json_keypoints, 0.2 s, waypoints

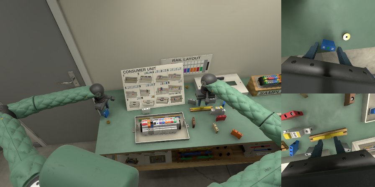R 778 -375 71, 0 0 -100, -22 98 0, 37. L 660 283 54, 0 0 -100, -99 14 0, 61. Camera 9 -181 992, 65 19 -73, 18 -98 -10
{"right": {"points": [778.8, -374.6, 190.8, 784.6, -402.4, 70.8, 772.2, -347.0, 70.8]}, "left": {"points": [660.6, 282.7, 174.2, 620.2, 288.2, 54.4, 700.2, 276.9, 54.1]}}

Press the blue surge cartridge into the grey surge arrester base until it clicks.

{"right": {"points": [778.4, -374.7, 191.2, 784.2, -402.4, 71.1, 771.8, -347.0, 71.2]}, "left": {"points": [660.8, 282.3, 168.8, 640.1, 285.0, 48.9, 680.5, 279.4, 48.8]}}
